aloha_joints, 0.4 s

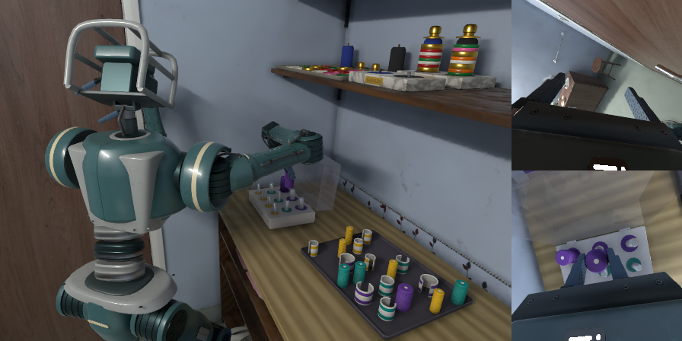R joints 98 42 -101 84 -109 88 97, 582 -308 161, 26 -34 -90, -80 -60 0, 37. L joints 67 -15 -1 115 44 110 107, 243 330 451, -49 75 -44, 45 -22 -87, 110. Torso joints 346. Base. Camera -659 -573 667, 88 30 -36, 32 -95 1
[1.175, -0.267, -0.011, 2.006, 0.762, 1.927, 1.870, 1.00, 1.714, 0.731, -1.761, 1.474, -1.897, 1.530, 1.685, 0.34, 0.346, 0.000, 0.000, 0.000]

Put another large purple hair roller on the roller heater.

[1.175, -0.266, -0.011, 2.007, 0.762, 1.927, 1.870, 1.00, 1.679, 0.740, -1.770, 1.430, -1.919, 1.477, 1.644, 0.30, 0.346, 0.000, 0.000, 0.000]
